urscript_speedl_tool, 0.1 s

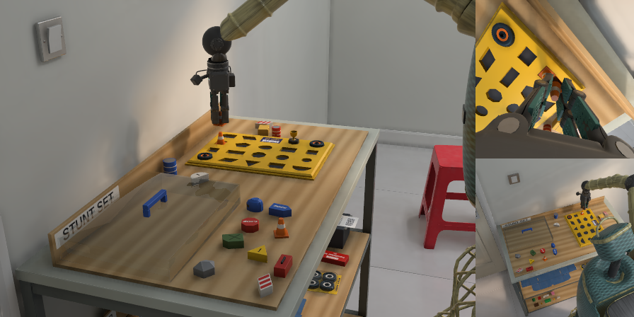R -73 610 1825, 0 100 0, -13 0 99, 18. Camera 1512, -1 38 92, 100 3 0

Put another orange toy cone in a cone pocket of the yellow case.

speedl(in_tool([0.088, -0.214, 0.036, 0.01, -0.04, -0.29]), a=5)
rq_move(231)
